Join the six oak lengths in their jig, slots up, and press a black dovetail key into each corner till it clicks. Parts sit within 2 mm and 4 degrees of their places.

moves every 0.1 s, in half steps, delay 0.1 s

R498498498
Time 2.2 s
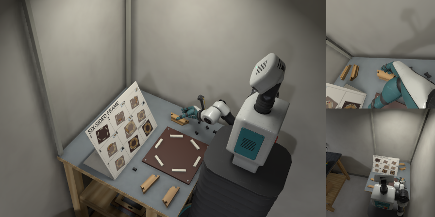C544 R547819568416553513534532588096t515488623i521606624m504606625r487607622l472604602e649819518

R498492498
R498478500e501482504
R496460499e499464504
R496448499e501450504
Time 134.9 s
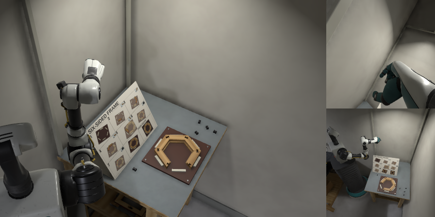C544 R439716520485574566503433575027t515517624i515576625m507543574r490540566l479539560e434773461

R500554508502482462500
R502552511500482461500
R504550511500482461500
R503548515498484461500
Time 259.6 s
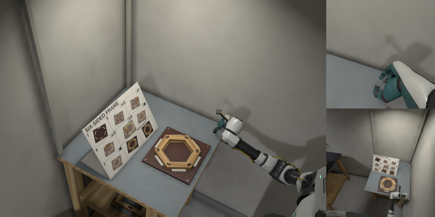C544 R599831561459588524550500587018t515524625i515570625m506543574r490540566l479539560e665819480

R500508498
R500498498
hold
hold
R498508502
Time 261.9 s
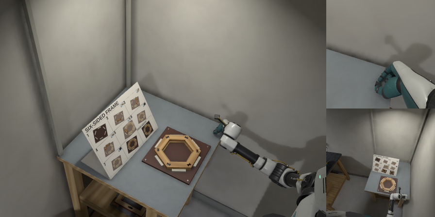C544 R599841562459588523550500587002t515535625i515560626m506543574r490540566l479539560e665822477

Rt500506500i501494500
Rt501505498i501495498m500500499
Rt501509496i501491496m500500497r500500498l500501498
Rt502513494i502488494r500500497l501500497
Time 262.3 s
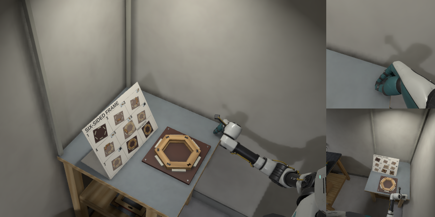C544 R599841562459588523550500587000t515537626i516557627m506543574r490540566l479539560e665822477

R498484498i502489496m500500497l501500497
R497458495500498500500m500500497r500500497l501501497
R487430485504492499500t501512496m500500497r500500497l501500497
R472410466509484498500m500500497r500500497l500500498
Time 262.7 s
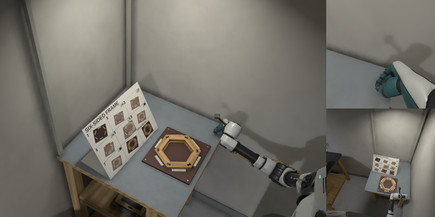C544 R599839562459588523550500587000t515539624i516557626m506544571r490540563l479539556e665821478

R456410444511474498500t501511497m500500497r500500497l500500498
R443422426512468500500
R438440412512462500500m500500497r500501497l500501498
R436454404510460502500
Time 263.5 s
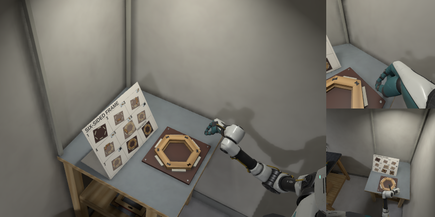C544 R578816534451586515511489599000t515539624i517557626m506544564r490541557l479541552e655827470

R444494411494456499500m500501499r500501499l500501499
R449500417493458496500
R452508421491458496500
R456514426491458494500
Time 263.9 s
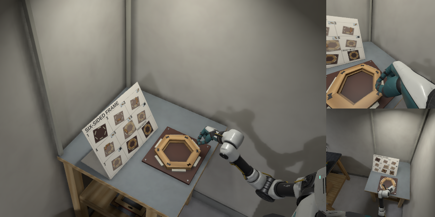C544 R568815519450587501486491599000t515539624i517557626m506545563r490542556l478542551e647830462

R458526433491458494500
R462544437491460494500
R471556449493468495500
R486556469496480497500
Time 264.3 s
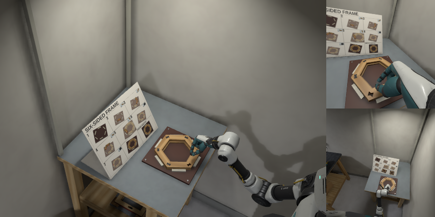C544 R559821503457588481456498590000t515539624i517557626m506546563r490542556l478542551e642832457

R497542485
R501522494
hold
hold
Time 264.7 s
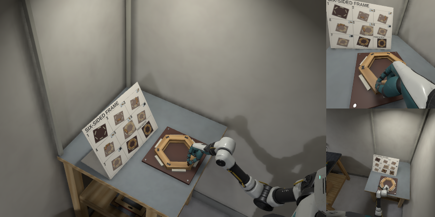C544 R557830499460588475448500586000t515539624i517557626m506546563r490542556l478542551e644834453

hold
R503502496505512503500
R503508495511522506500
R504512493509520504500
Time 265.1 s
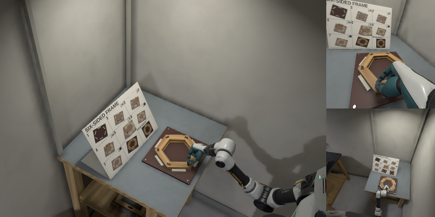C544 R557831499459588477450499587000t515539624i517557626m506546563r490542556l478542551e644835452

R501508494
R500506498502502500500
R500504500
R502504498t503511497r500501500
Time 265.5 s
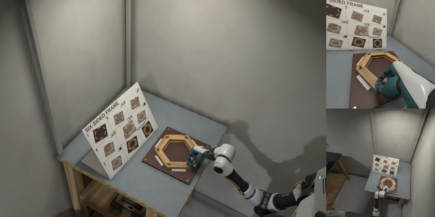C544 R557833499455588485458494591000t515539624i517557626m506546563r490542556l478542551e644837445

hold
R501502496
hold
hold
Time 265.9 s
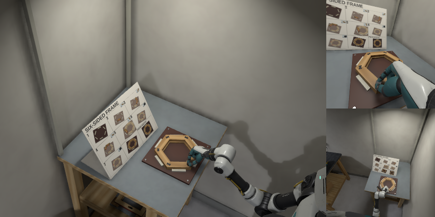C544 R557833499455588485458494591000t516538625i517556626m506546563r490543556l478542551e644837445

R500496498
R500492498
R500492498497494495500
R500492498493490493500
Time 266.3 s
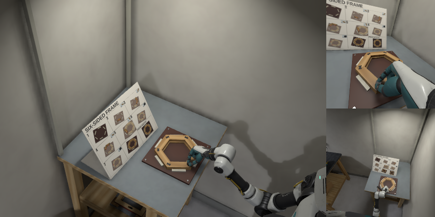C544 R557833499456588485458495591000t516538625i517556626m506546563r490543556l478542551e644837445

R500496498
R500498498496496497500
R501500496
R500500498
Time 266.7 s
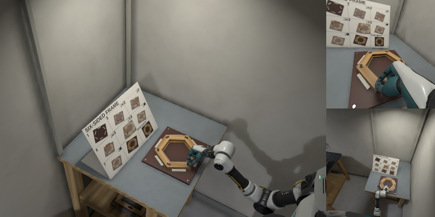C544 R557833499459589480454499589000t516538625i517556626m506546563r490543556l478542551e644836449

hold
R500502498
hold
hold
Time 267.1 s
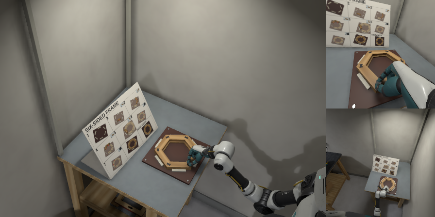C544 R557834499459589479453499589000t516538625i517556626m506546563r490543556l478542551e644836449

Rt501508497i501491497
Rt500503499i500497499
Rt500499500i500501500
Rt500497500i500503500
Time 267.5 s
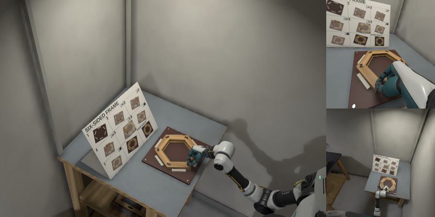C544 R557834499459589479454499589000t516538625i516557626m506546563r490543556l478542551e644836449

Rt500494500i500504500
Rt499483500i499514499m500498504r500499502l500498504
Rt498482500i498515499m500497505r500498506l500499503
Rt498485499i498514499m500499505r500499504l501498506
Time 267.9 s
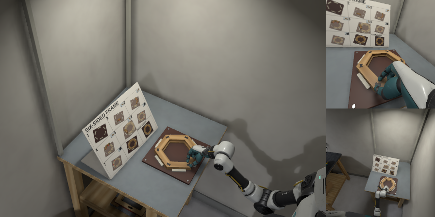C544 R557834499459589479454499589011t516529624i516566625m506544565r490542557l478541552e644836449

Rt499495500i499504500m500500506l500500503
Rt500502500i500497500m500500506r500498503l500500503
Rt500504501m500500505r500498504l500500502
Rt500504500i500496500
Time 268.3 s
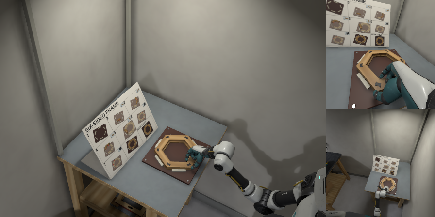C544 R557834499459589479454499589023t515520624i515574625m506543571r490541561l478540556e644836449

Rr500500502
Rl500500501
R501494496m500500501r500501501
R501484494
R502474492l501499501
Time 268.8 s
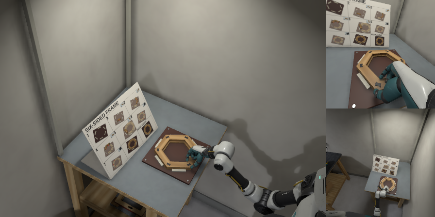C544 R557834499459589479454499589018t515524624i515570625m507543574r490540565l478540559e644836449

R505472485
R509476475
R512484472
R513494476
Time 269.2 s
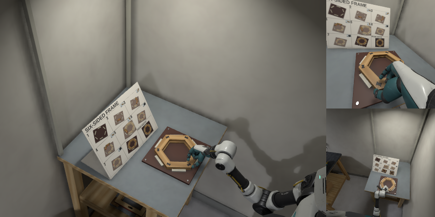C544 R558830496459589480454499589017t515524624i515570625m507543574r490540566l479539560e642836448

R509506485
R504512493
R501516496
R500516498
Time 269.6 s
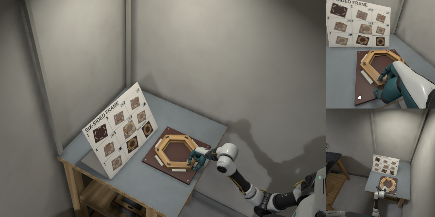C544 R560831494459589480454499589018t515524624i515570625m507543574r490540566l479539560e643837445

R501516496
R501514496
hold
hold
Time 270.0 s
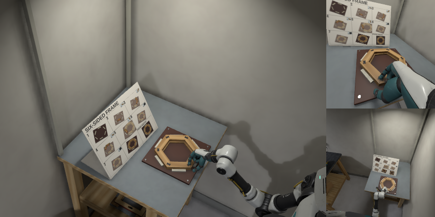C544 R560834494459589480454498589017t515524624i515570625m507543574r490540566l479539560e645838444

Ri500499501
hold
hold
R498480498500500500500t500487500i500513500
R500452500502502500500t500485500i500518499
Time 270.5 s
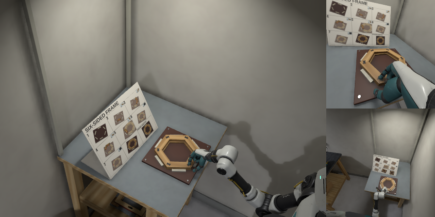C544 R560834494459589480454498589018t515524624i515570626m507543574r490540566l479539560e645838444

R505416505509506506500
R515396509518510510500i500505500
R522392511526514513500i500499500
R528400512529518516500
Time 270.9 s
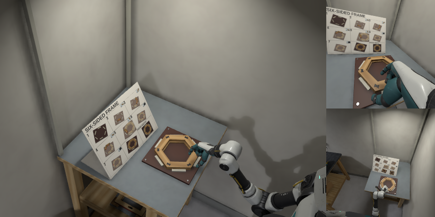C544 R561819496454588489458489590040t515509624i515587625m506543574r490540566l479539560e641836445

R534408513531520516500
R540410516533520517500
R545408519533520517500
R549406522532522514500
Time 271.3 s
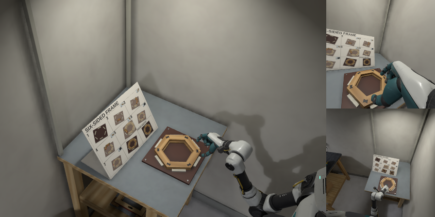C544 R568801500445582514472466590040t515509624i515585625m506543574r490540566l479539560e637835443

R552404525530522512500
R552406527529522510500
R545422521523518507500
R534440515517514505500
